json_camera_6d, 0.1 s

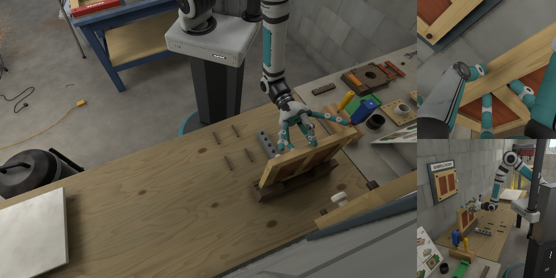R 321 15 685, 37 85 -37, 1 40 92, 56, tips 0 -12 147, 110 -36 130, 27 39 147, -27 39 147, -111 -36 130. Base. Camera 906, -7 -50 -86
{"arm": {"position": [0.321, 0.015, 0.685], "rotation": [-0.931, 0.338, -0.138, 0.009, 0.399, 0.917], "gripper": 0.056, "thumb": [0.000, -0.012, 0.147], "index": [0.110, -0.036, 0.130], "middle": [0.027, 0.039, 0.147], "ring": [-0.027, 0.039, 0.147], "little": [-0.111, -0.036, 0.130]}, "base": [0.000, 0.000, 0.000]}

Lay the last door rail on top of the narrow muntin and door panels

{"arm": {"position": [0.321, 0.015, 0.685], "rotation": [-0.931, 0.338, -0.138, 0.009, 0.399, 0.917], "gripper": 0.056, "thumb": [0.000, -0.018, 0.146], "index": [0.111, -0.036, 0.129], "middle": [0.032, 0.046, 0.147], "ring": [-0.032, 0.046, 0.147], "little": [-0.111, -0.036, 0.130]}, "base": [0.000, 0.000, 0.000]}
